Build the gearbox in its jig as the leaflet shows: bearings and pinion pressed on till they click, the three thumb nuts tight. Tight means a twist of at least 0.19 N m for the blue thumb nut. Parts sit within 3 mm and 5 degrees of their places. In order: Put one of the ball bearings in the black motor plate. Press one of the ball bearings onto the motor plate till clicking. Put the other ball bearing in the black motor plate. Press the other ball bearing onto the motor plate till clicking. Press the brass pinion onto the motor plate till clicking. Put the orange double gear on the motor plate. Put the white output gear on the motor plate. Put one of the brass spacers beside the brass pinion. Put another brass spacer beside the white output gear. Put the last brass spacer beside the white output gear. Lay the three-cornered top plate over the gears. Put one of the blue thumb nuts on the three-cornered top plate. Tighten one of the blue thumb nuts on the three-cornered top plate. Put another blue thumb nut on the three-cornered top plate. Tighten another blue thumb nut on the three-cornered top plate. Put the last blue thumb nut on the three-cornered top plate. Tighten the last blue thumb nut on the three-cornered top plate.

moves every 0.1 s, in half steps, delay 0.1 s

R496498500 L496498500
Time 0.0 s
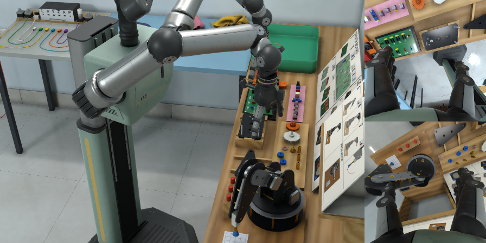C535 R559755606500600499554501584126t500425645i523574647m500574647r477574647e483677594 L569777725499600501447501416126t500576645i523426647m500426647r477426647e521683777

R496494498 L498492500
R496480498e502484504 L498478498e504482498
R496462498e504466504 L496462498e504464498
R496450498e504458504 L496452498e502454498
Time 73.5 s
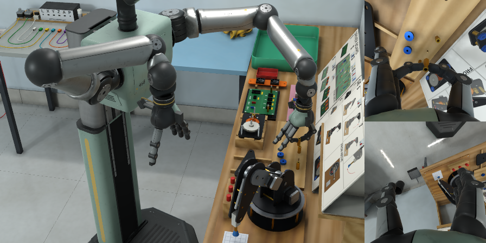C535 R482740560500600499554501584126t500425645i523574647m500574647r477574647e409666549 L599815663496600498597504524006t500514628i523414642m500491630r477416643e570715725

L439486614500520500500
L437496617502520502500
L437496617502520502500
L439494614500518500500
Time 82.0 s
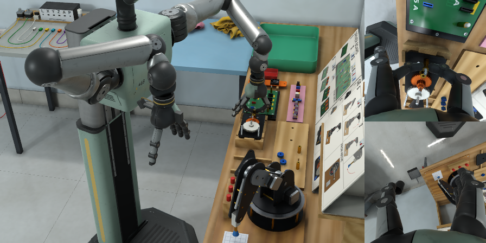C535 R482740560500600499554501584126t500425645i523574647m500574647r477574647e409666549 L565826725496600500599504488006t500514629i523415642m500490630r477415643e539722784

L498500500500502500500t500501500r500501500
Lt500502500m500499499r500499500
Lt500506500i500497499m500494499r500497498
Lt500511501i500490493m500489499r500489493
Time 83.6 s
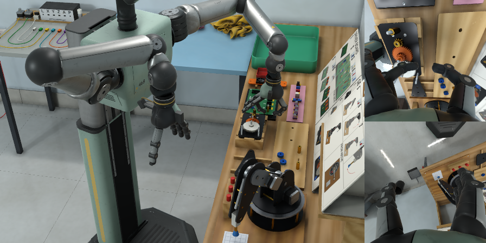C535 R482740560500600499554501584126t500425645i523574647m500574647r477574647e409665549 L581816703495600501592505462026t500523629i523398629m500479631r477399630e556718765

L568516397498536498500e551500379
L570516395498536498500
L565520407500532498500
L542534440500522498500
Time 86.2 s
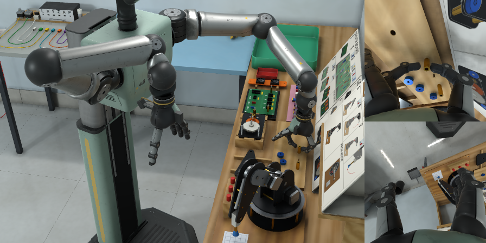C535 R482740560500600499554501584126t500425645i523574647m500574647r477574647e409666549 L604834671497600503575504434017t500518629i523398629m500484631r477398629e570725724

Lt500497500m500505500
Lt500496500m500505500
Lt500496500m500505500
Lt500498498i500501501m500504497r500501501
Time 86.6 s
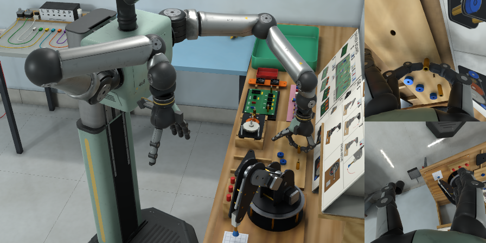C535 R482740560500600499554501584126t500425645i523574647m500574647r477574647e409666549 L604834671497600503575504434009t500516630i523398629m500489631r477398629e570725724

Lt500494495i500505504m500511492r500504503
Lt500490492i500506505m500518487r500506505
Lt500489493i500506505m500518488r500506505
Lt500488493i500506505m500518488r500506505
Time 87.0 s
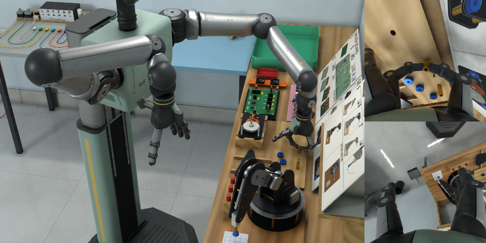C535 R482740560500600499554501584126t500425645i523574647m500574647r477574647e409666549 L604834671497600503575504434006t500514628i523401632m500491630r477401631e570725724

Li500506505r500506505
Li500507505r500507505
Li500507504r500507504
L498494502i500506504r500507504
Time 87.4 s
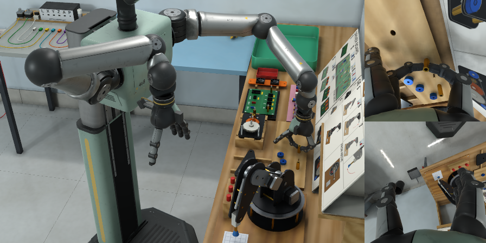C535 R482740560500600499554501584126t500425645i523574647m500574647r477574647e409666549 L604834671497600503575504434006t500514628i523409639m500491630r477409638e570725724

L498486502i500506504r500507504
L498474500i500507504r500507504
L498462500i500503502r500507504
L498444502r500506503
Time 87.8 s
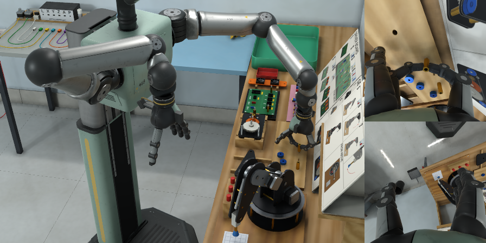C535 R482740560500600499554501584126t500425645i523574647m500574647r477574647e409666549 L604832671497600503575504434006t500514628i523416643m500491630r477416642e570724724

L496426502i500501500
L475420508500504500500i500499499
L436432524500510500500e491452553
L401454538500514500500i500502501r500501500e484454568
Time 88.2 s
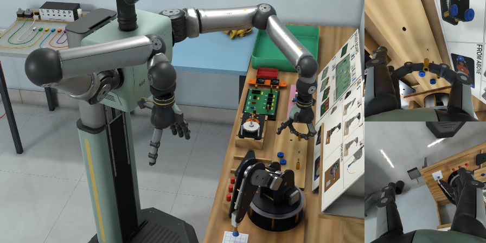C535 R482740560500600499554501584126t500425645i523574647m500574647r477574647e409666549 L602817672497600502574504433006t500514628i523418643m500491630r477421645e570717730

L384478545500516502500e481476570
L376492550500516502500e478498568
L380494548500516502500e479502558
L378496546500518502500
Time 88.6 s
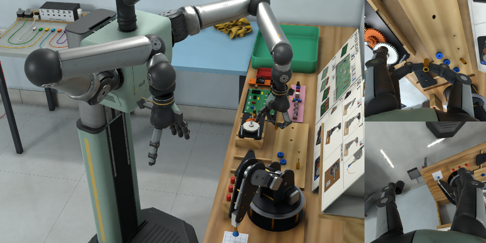C535 R481740560500600499554501584126t500425645i523574647m500574647r477574647e408666549 L578811681498600502566503425006t500514628i523419644m500491630r477423645e565711746

L378496546500518502500
L399500540500514502500
L430510527500510502500
L461514516
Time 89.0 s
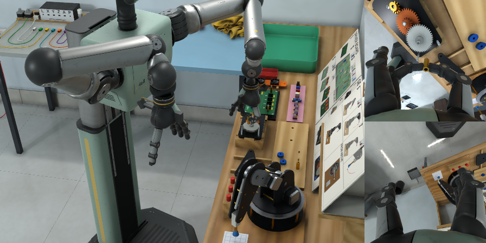C535 R482740560500600499554501584126t500425645i523574647m500574647r477574647e409665549 L554810691498600502556503417006t500514628i523419644m500491630r477423645e561713757

L484508506502502502500
hold
L498498500
hold
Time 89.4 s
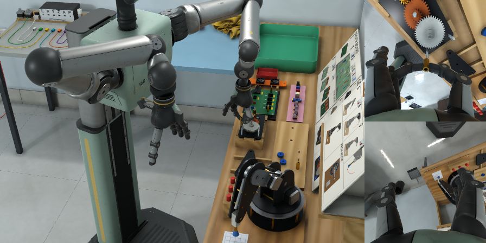C535 R482740560500600499554501584126t500425645i523574647m500574647r477574647e409665549 L549812693497600503554504416006t500514628i523419644m500491630r477423645e561714757

hold
hold
hold
L502504502
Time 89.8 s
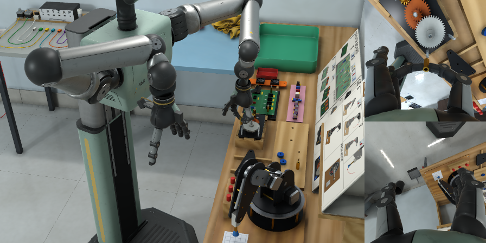C535 R482740560500600499554501584126t500425645i523574647m500574647r477574647e409665549 L549812693497600503554504416006t500514628i523419644m500491630r477423645e561714757

L504508502
L502508502
L500506502
L498504500
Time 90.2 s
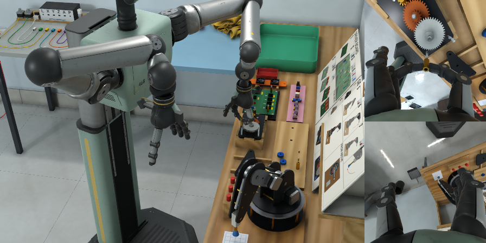C535 R482740560500600499554501584126t500425645i523574647m500574647r477574647e409665549 L550814693497600503554504416006t500514628i523419644m500491630r477423645e561715757

L498504500
L498506500
L498506500
hold
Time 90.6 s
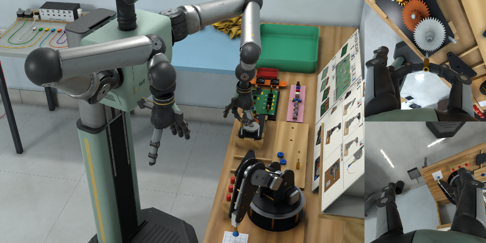C535 R482740560500600499554501584126t500425645i523574647m500574647r477574647e409665549 L549816693497600503554504416006t500514628i523419644m500491630r477423645e561716757

hold
hold
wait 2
L498510500
L500524500
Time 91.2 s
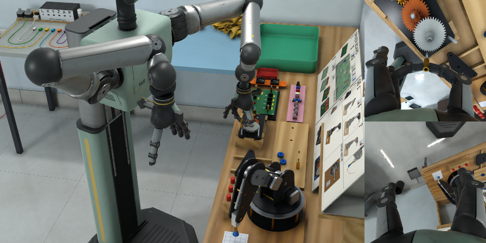C535 R482740560500600499554501584126t500425645i523574647m500574647r477574647e409665549 L549816693497600503554504416006t500514628i523419644m500491630r477423645e561716757

L500530502
L498528502e503508492
L498528502e505508491
L500524500e505508491
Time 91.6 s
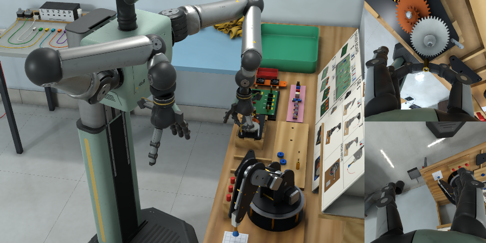C535 R482740560500600499554501584126t500425645i523574647m500574647r477574647e409665549 L550823693497600503554504416006t500514628i523419644m500491630r477423645e562718756

L498516502
L498506500
hold
hold
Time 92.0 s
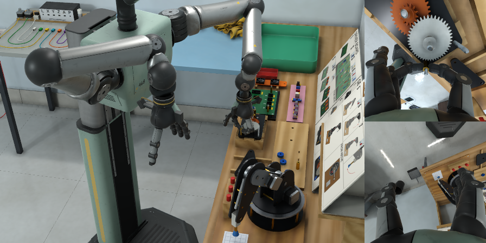C535 R482740560500600499554501584126t500425645i523574647m500574647r477574647e409666549 L550826693497600503553504416006t500514628i523419644m500491630r477423645e562719754

L498500502500498500500t500494497m500510495
L498500502500496500500t500500499m500501500
L498500500500498500500t500501500m500499500
L500500500500502500500t500501500
Lt500501500m500499500
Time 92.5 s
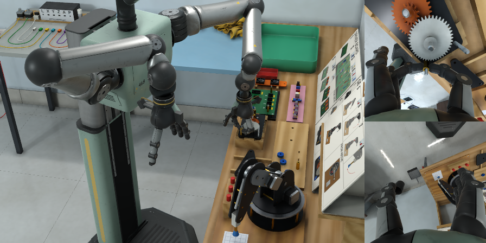C535 R482740560500600499554501584126t500425645i523574647m500574647r477574647e409666549 L550826693497600503555504416008t500515628i523419644m500490630r477423645e562719754

L498500502t500501500i500499499m500499500r500498499
Lt500505500i500497499m500495500r500497499
Lt500510502i500488493m500489500r500486493
Lt500509500i500487492m500491500r500483491
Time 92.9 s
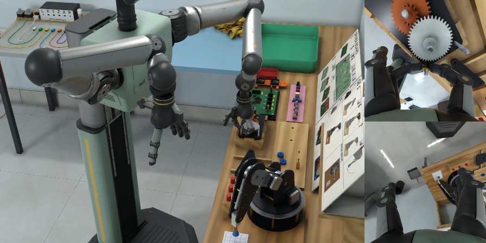C535 R482740560500600499554501584126t500425645i523574647m500574647r477574647e409666549 L550826693497600503554504416014t500518628i523417643m500487630r477420644e562719754

L498498500t500504500i500490493r500484490
L498490500i500491493r500489492
L498464500t500499500i500491493r500493494
L502438498i500492494r500495495
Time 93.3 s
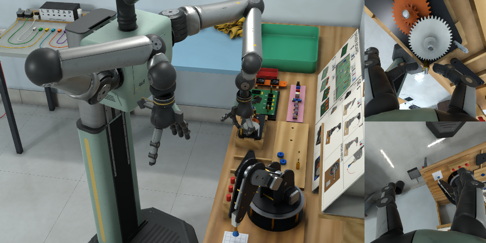C535 R482740560500600499554501584126t500425645i523574647m500574647r477574647e409666549 L550824693497600503554504416027t500524629i523404635m500479630r477402633e562719755

L509426489500492500500
L526438473500478500500r500497498
L559478444500458500500i500499499e522482454
L585516422500440502500i500498498e533494421
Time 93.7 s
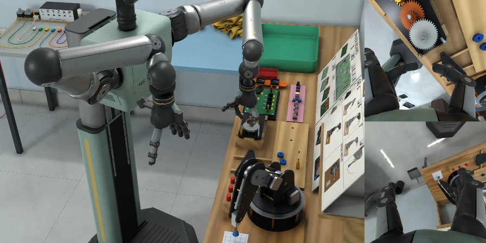C535 R481740560500600499554501584126t500425645i523574647m500574647r477574647e409666549 L554811688497600502564503423027t500523629i523399631m500479630r477398629e561714756

L594532413502432502500
L596534412502430500500
L592532415500432498500
L590532415500434498500
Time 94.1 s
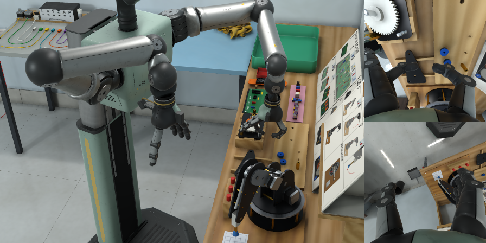C535 R482741560500600499554501584126t500425645i523574647m500574647r477574647e409666549 L576818669495600502594505465027t500523629i523399631m500479630r477397629e568715737

L588532417500434500500
L583530424500438500500e501526401
L565524442500452498500
L543516462500468498500
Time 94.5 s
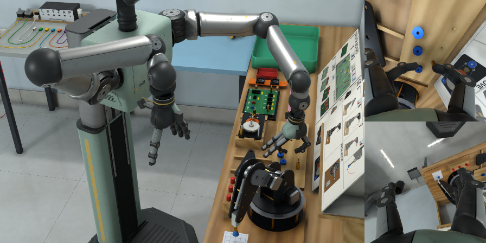C535 R482740560500600499554501584126t500425645i523574647m500574647r477574647e409666549 L594825651495600500599505512027t500523629i523399631m500479630r477397629e571721715

L519506484
L504500498
L500498504498500498500
hold
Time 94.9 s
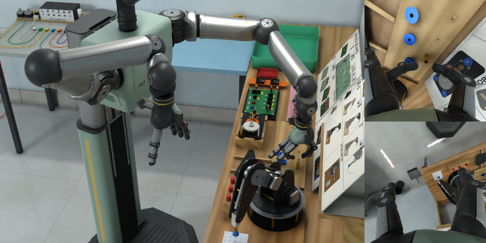C535 R481740560500600499554501584126t500425645i523574647m500574647r477574647e408666549 L598827648496600500597504522027t500523629i523399631m500479630r477397629e570723708

hold
L498512496500496500500
L497526494500494500500
L498530496
